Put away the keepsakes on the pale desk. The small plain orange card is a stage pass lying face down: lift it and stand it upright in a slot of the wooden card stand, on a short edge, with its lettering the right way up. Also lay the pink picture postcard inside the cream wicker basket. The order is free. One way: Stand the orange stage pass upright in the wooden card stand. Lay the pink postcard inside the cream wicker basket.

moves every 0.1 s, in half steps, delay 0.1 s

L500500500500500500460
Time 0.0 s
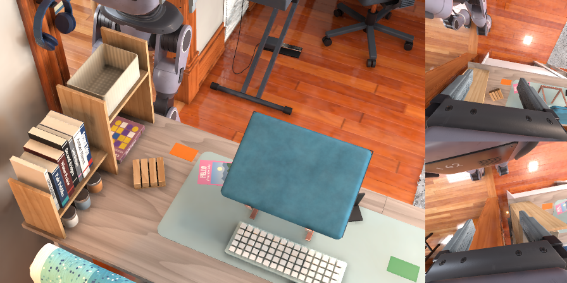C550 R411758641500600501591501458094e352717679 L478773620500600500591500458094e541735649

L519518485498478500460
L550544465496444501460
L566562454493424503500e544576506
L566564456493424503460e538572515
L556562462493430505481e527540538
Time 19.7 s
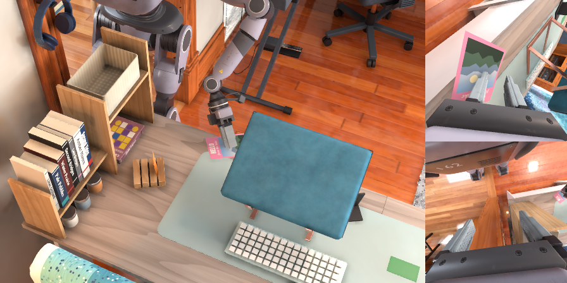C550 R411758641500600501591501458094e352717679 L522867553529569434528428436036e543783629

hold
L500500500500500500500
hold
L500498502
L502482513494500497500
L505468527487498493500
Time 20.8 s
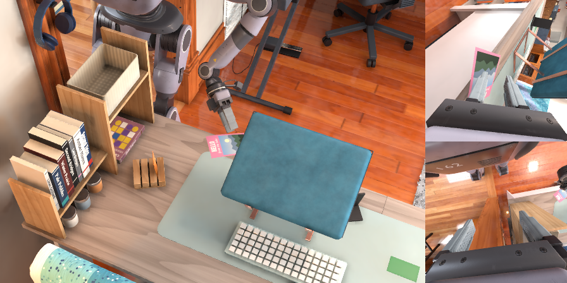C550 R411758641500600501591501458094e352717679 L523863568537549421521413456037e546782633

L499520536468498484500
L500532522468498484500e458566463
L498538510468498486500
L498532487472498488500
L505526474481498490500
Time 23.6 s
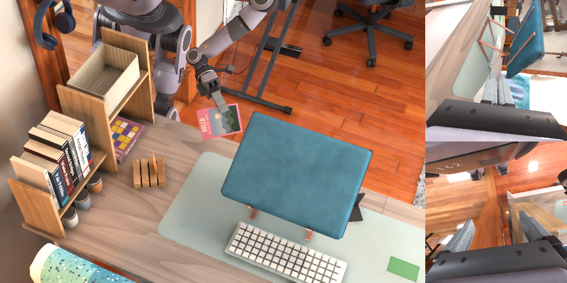C550 R411758641500600501591501458094e352717679 L514833561540531414493407463006e547778635

L446404473535534499500
L446404473532538502500
L448404476530540502500
L445402477528544503500
L443402481524550503500
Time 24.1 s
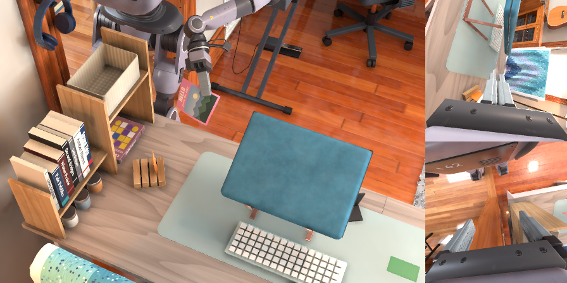C550 R411758641500600501591501458094e352717679 L499805553513557419477422442006e550773641

L438400482522552500500
L438402484519554498500
Re500500500 L433406487517556495500e456490431
L427410488516556491500
L420412491515558487500
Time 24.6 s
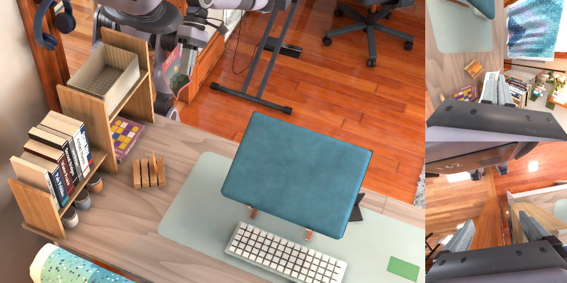C550 R411758641500600501591501458094e352717679 L483778549477571434448433446006e543773628

L407424494513562484500
L398438499509566483500
L391460506509566483500
L384478510507566487500
L379498515506566491500
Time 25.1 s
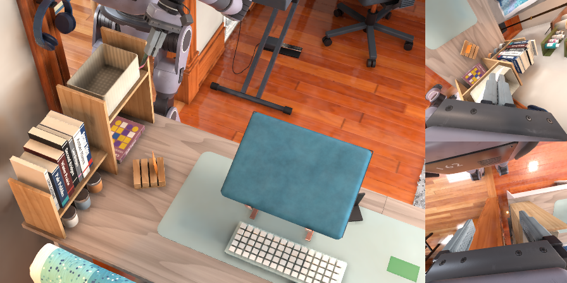C550 R411758641499600501591501458094e352717679 L458759549457582462417448480006e519763607

L380512520503566494500e412484469
L380522522502570498500e411492475
L392524520500564502500e420500483
L434518514500540502500
L477506506
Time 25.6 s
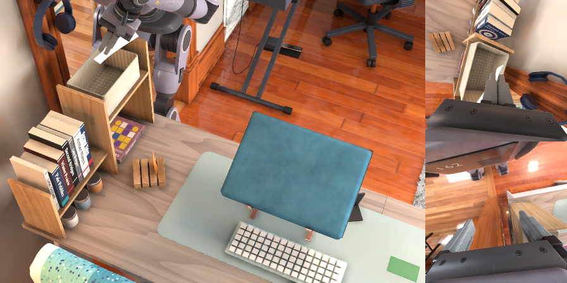C550 R411758641499600501591501458094e352717679 L426762554448585494418452532006e494759598

hold
hold
hold
hold
hold
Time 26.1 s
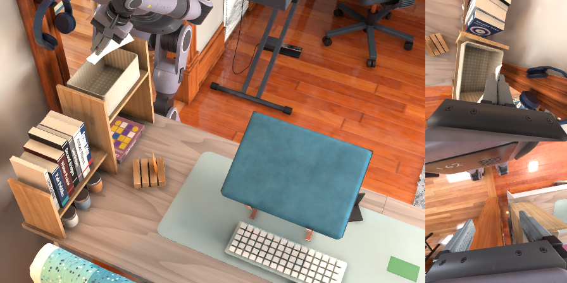C550 R411758641500600501591501458094e352717679 L423762555447585497421452537006e492759598

hold
hold
hold
hold
hold
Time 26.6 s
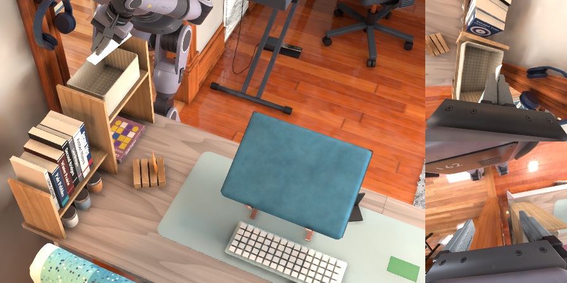C550 R411758641500600501591501458094e352717679 L423762555447585497420452537006e492759598

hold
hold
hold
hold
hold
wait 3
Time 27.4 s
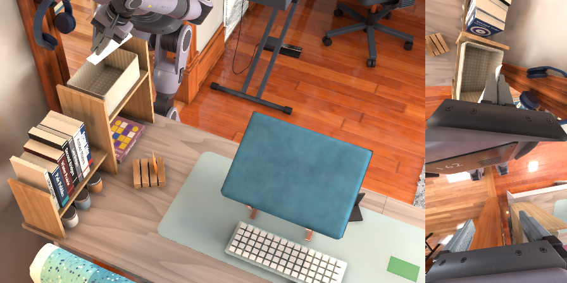C550 R411758641500600501591501458094e352717679 L423762555447585497420452537006e492759598

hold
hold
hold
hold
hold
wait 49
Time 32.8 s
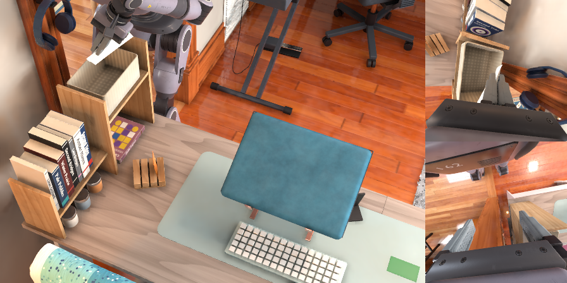C550 R411758641500600501591501458094e352717679 L423762555447585497420452537006e492759598

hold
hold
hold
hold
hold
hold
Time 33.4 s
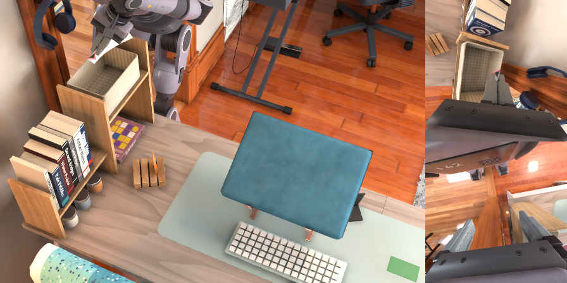C550 R411758641500600501591501458094e352717679 L423762555447585497420452537006e492759598

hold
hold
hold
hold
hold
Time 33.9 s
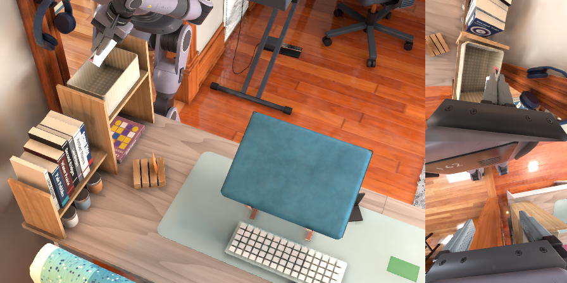C550 R411758641500600501591501458094e352717679 L423762555447585497421452537006e492759598

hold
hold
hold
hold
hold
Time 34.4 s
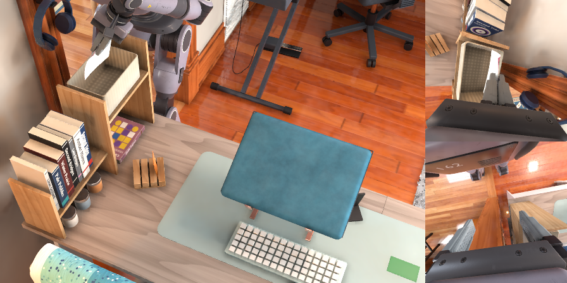C550 R411758641500600501591501458094e352717679 L423762555447585497420452537006e492759598

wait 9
L500500500498498500500
L496500497491488502500
L495500495486476508500
L497500495484470509500
L497500495482470509500
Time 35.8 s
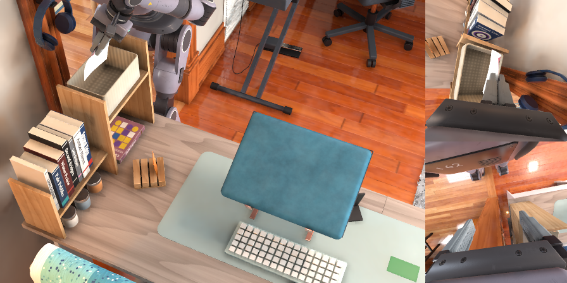C550 R411758641500600501591501458094e352717679 L422762554446583488418452532006e496761598

L495498495482470509500
L495498495482470509500
L497498495482470509500
L497498495482470509500
L499498496484470509500
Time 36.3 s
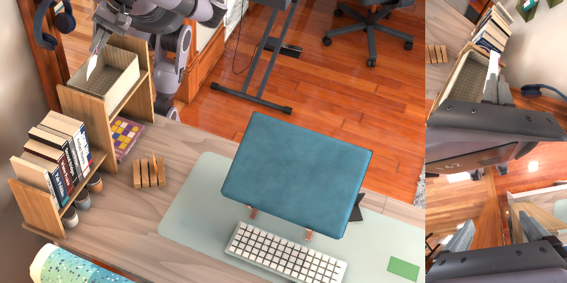C550 R411758641500600501591501458094e352717679 L421762553447574460416449517006e504764600

L499498496484472509500
L498498498491482506500e509496504
L500500500498494502500
hold
L500500500500500500500
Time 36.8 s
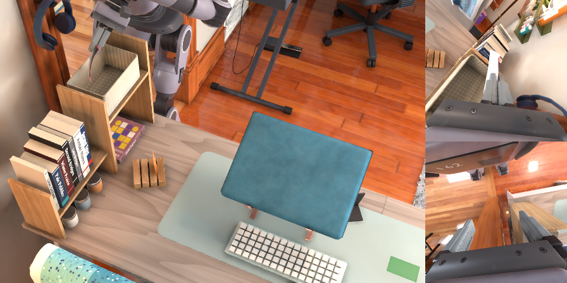C550 R411758641500600501591501458094e352717679 L421762552452566443417445506006e506764600

hold
hold
hold
hold
hold
hold
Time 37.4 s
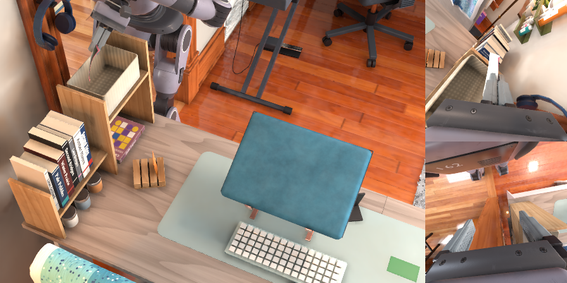C550 R411758641500600501591501458094e352717679 L421762552452566443417445506006e506764600

hold
hold
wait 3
L497504504507512495500
L495506507514524492500
L495508507518530491500
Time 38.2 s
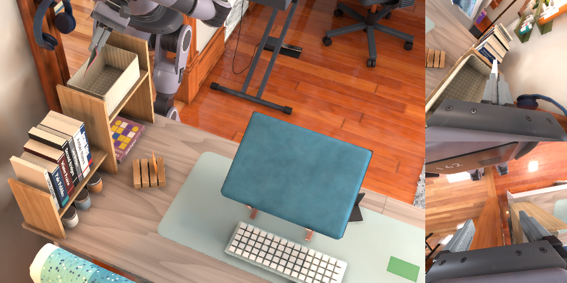C550 R411758641500600501591501458094e352717679 L421762553451568445416446508006e506764600

L497508507518530491500
L497508507518530491500
L496508509518530491500
L497506507518530489500
L496504509516530491500
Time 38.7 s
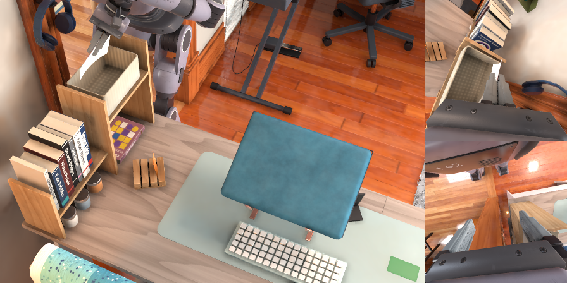C550 R411758641500600501591501458094e352717679 L420764555445579472416451523006e501763599

L497506507516530491500
L498506508516528491500
L499504506511518494500
hold
hold
